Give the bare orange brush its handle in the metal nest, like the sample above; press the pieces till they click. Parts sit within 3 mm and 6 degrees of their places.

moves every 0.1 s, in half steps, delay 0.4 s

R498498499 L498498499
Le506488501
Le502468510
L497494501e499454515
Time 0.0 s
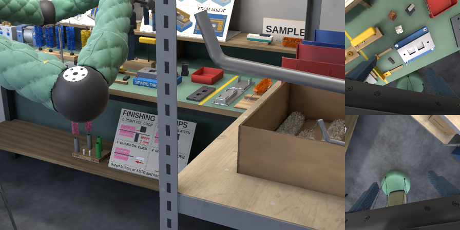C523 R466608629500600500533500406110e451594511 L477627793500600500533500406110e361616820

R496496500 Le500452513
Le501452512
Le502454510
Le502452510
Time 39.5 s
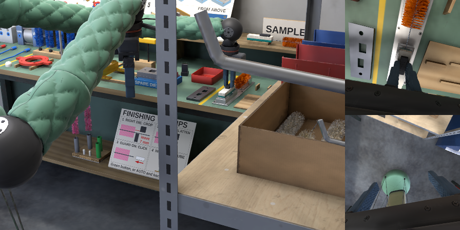C523 R476608555500600500508500400110e432594445 L553671735500600500589500454014e429613762

hold
L496482498
L496458498
L495434493500500500532e514476494
L490416484e515468497
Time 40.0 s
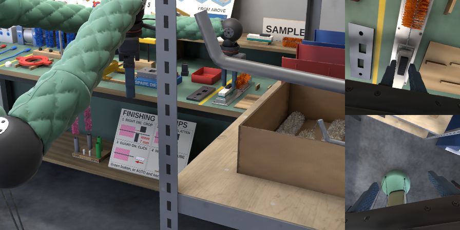C523 R476608555500600500508500400110e432594445 L553671736500600500589500454028e428613762

L484414474e514472496
L482420470
L484434474
L488456480
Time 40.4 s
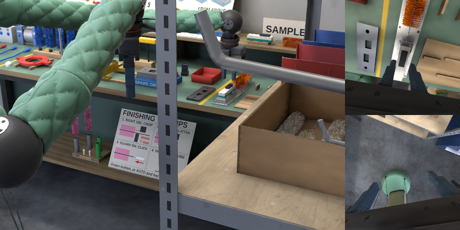C523 R476608555500600500508500400110e432594445 L553661734500600500589500454040e428610764

L492474489
L496486495
hold
hold
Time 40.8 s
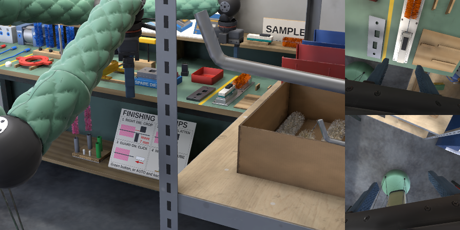C523 R476608555500600500508500400110e432594445 L549646729500600500589500454060e428604766

hold
hold
hold
hold
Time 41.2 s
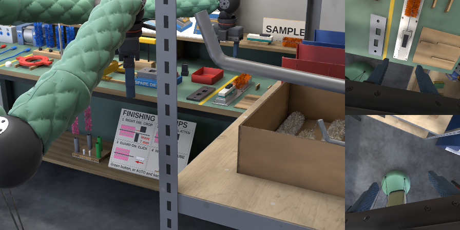C523 R476608555500600500508500400110e432594445 L549643728500600500589500454060e428603766

hold
hold
hold
hold
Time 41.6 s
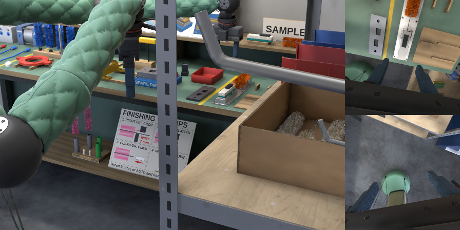C523 R476608555500600500508500400110e432594445 L549643728500600500589500454060e428603766

hold
hold
hold
hold
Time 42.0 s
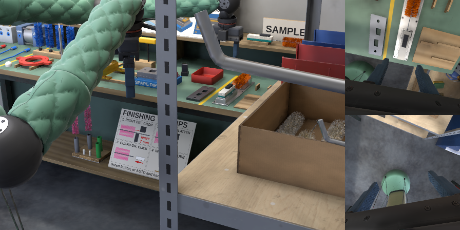C523 R476608555500600500508500400110e432594445 L549643728500600500589500454060e428603766

done
